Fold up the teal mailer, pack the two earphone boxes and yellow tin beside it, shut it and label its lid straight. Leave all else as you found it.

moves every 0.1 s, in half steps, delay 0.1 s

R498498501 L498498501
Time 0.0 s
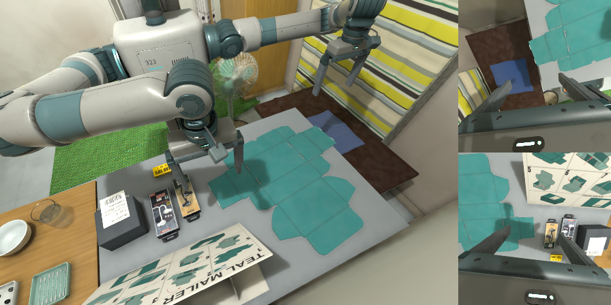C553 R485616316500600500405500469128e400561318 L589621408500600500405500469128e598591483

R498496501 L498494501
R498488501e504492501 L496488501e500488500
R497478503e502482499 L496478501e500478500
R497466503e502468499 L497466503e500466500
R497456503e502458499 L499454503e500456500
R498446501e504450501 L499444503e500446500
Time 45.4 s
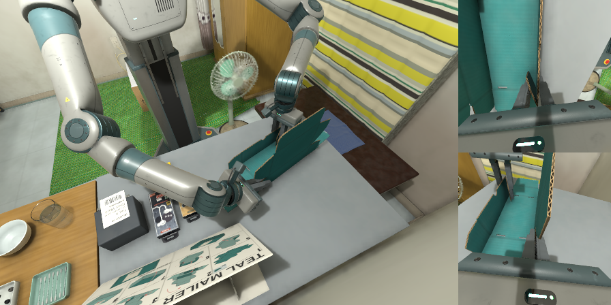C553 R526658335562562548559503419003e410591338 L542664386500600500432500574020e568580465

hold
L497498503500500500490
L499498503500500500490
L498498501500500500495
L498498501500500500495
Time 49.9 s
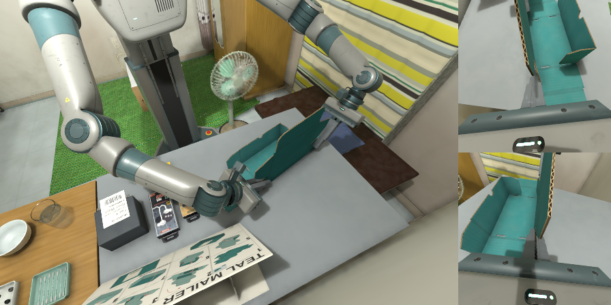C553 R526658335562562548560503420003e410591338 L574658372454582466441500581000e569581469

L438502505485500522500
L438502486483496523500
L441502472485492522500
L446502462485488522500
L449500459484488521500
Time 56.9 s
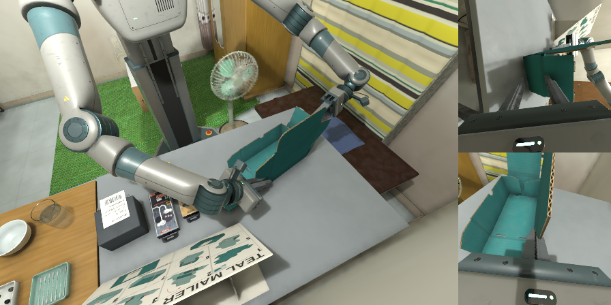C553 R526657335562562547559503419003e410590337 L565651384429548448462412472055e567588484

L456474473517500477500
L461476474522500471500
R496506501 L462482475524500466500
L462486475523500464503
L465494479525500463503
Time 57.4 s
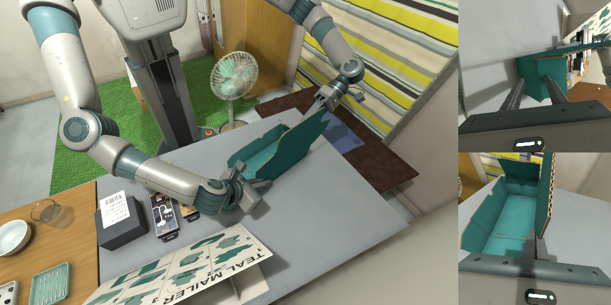C553 R526658335562562548559503419003e410590337 L557647378441569458445428459057e572578486

L471502483525500463497
L478508487527502463500
L486512490526502461496
L492516494526500461500
L495520498526500461497
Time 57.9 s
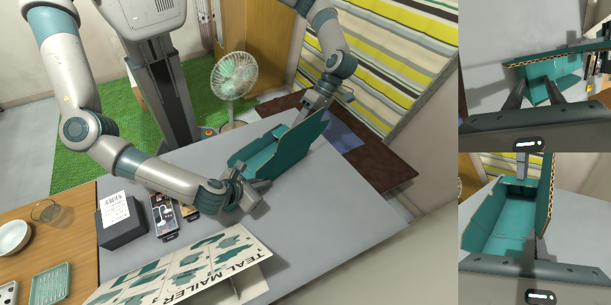C553 R526657335562563547559503419003e410590337 L553648375463589473428455448050e575571477

L496524499527500463500e493480428
L496528499527500463500
L496534499527500463500
L498538501527500463500
L501546504527500463497
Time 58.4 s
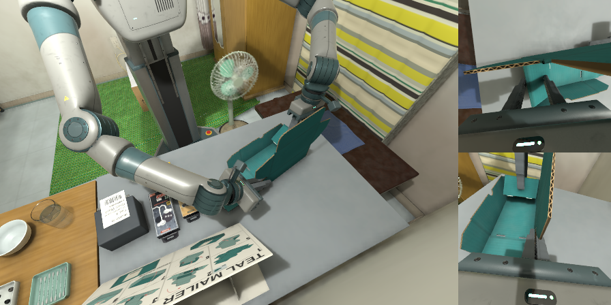C553 R526657335562563547559503419003e410590337 L553653375487599490420484442047e574568466

L505550507526500465500
L507544508517502477500
L512526511511502488490
L513514512
L511512513502500499490
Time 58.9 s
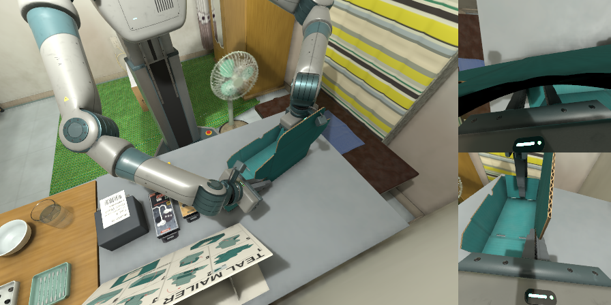C553 R526658335562562547559503419003e410590337 L555659376505600503419506441036e569569454

L514512514502500499490
L511512513502500499490
L508510512499500503490
L505508509496500508490
L503508508498500505490
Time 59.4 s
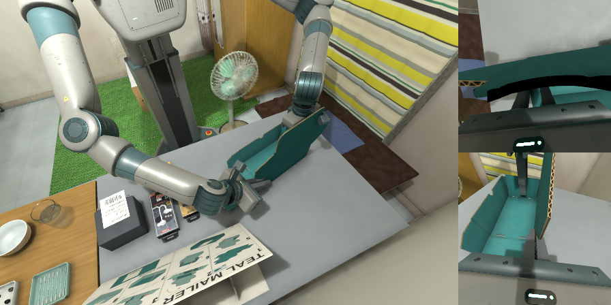C553 R526658335562562547559503419003e410590337 L556660377502600501420502441018e571569458

L502508506501502502491
L502506506504502499492
L499506504503502497493
L499506504503500497493
L499506504504502499494
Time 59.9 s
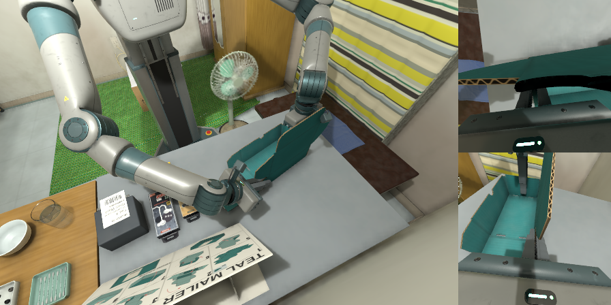C553 R526658335562562547559503419003e410590337 L557660378500600500420500441009e571570459

hold
hold
hold
R501504502496500506524
hold
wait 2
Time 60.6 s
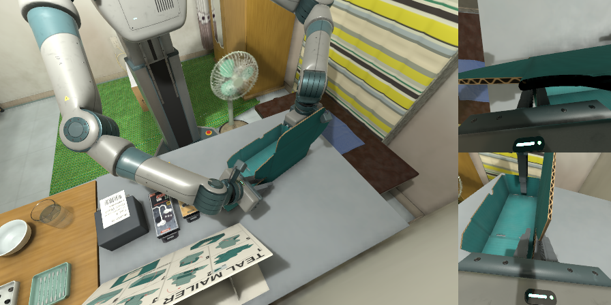C553 R526658335561564547559503419027e410590337 L557660378500600500419500441008e571570459

R492496496 L497506503504500499500
R470492481 L497506503505500496500
R442486463500500500505 L496506501507500491500
R419482450501504497500
R409480452502508493525e405500479
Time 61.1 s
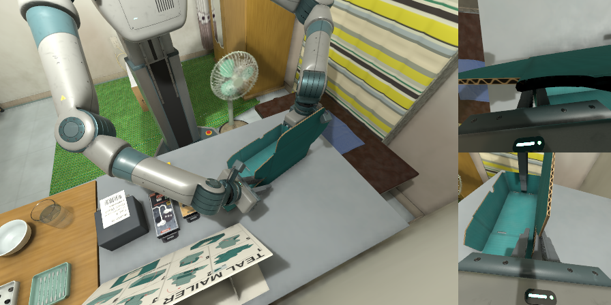C553 R522658333560565546559503419032e407589336 L557660377501600500420501441008e571570458

R403484471502516489500e376508485
R405486496502522487538
R413488525501526491500
R423490546502526493540
R435492561502524495534
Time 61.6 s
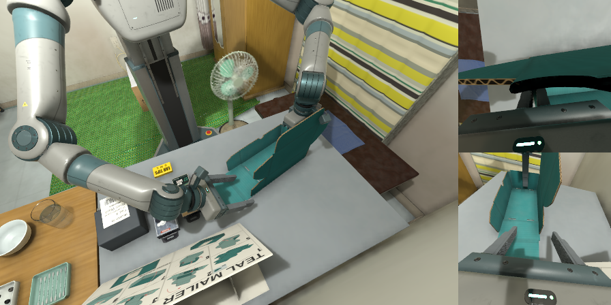C553 R503655327569561538548500413095e380590332 L556660377502600501419502441009e570570458

R451500566503520497500
R493510564501514497500
R535518551502506499500e527514505
R560518513e562518501
R560510472500498500500e574514499
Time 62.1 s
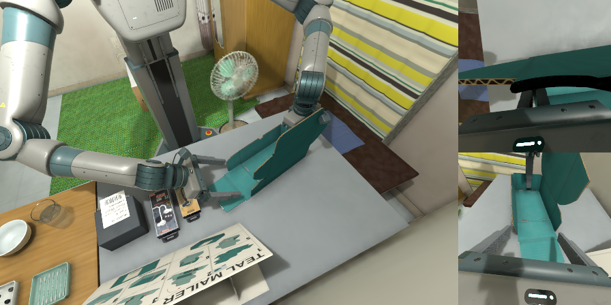C553 R498656340576559529536500407128e368592334 L556660377502600501420502441008e570570457

R546504469500486500500e573512502
R535500490500472500500
R528500513500462500500
R524500525500460500500
R516500533499472498500
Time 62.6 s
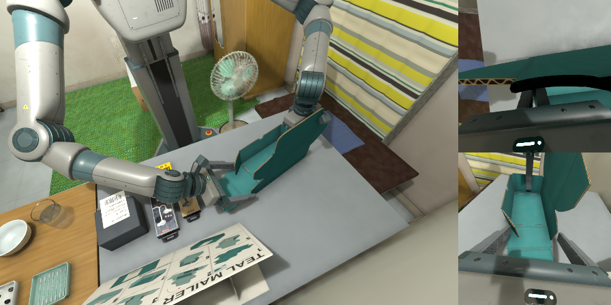C553 R506657337571559539548501412128e380593334 L556660377502600500420502441008e570570457

R506500534
R499500526 L500506506
R497498516500500500500
hold
R498498505500498500460
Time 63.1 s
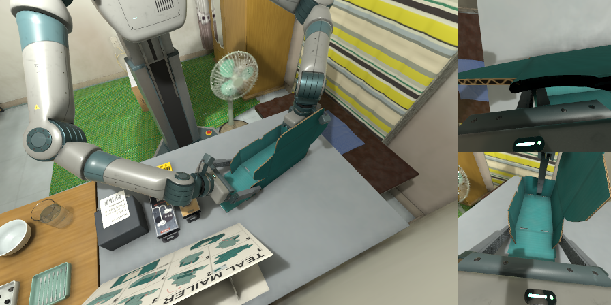C553 R508658342566559547558500419128e385594335 L556660377502600501420502441008e570570457

R499498504500498500490
R499500503500500500490
R498498501500500500460
R498500501500500500490
R498498501500500500474
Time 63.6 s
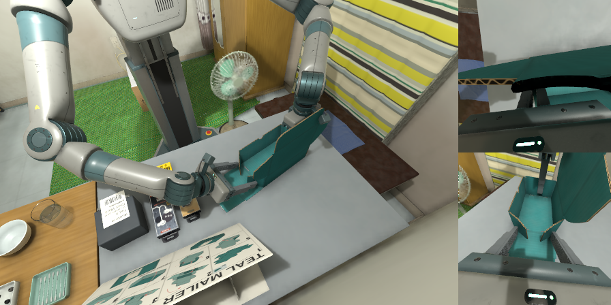C553 R508658343565559548559500419074e385595335 L556660377501600500420501441008e570570458

hold
hold
R503498503
R517504513
R531508523
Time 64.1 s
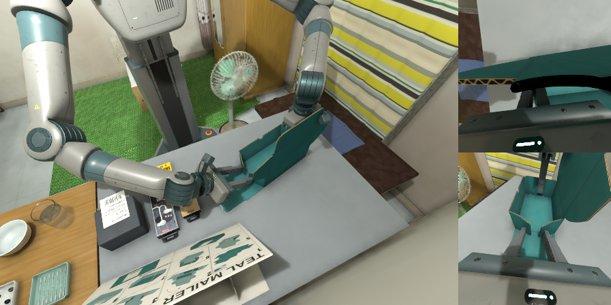C553 R508658343565559548559500419048e385594335 L556660377502600500420501441008e570570458

R544508533e543506508
R549506536
R551502537
R548500538500500500540
R533500528
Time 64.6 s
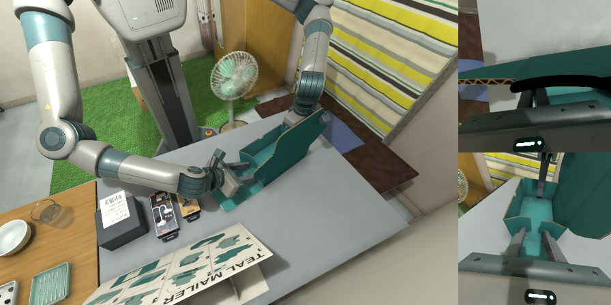C553 R517659349565559548559500419048e394596338 L556660377502600500420502441008e570570458

hold
hold
hold
R501498502
hold
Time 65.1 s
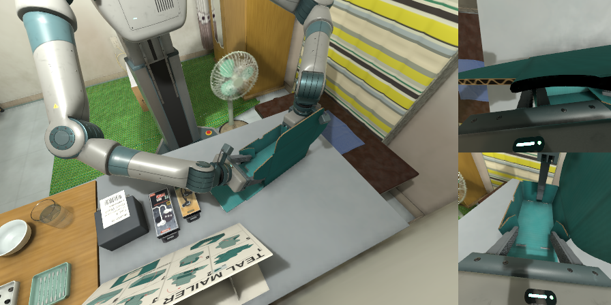C553 R520659352565559548559500419088e396596338 L556660377502600500420502441008e570570458

hold
hold
hold
R496496501500500500490
R482486492500500500490
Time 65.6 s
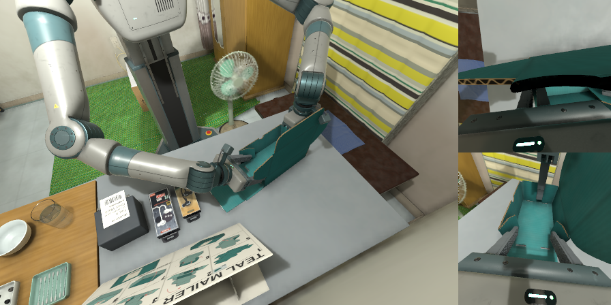C553 R520659352565559548559501419078e396596338 L556660377502600500420501441008e570570458

R464474477498500501488
R447460464492500507500
R438450458486500515500e459436451
R447444464482500526500
R458446471480500533505
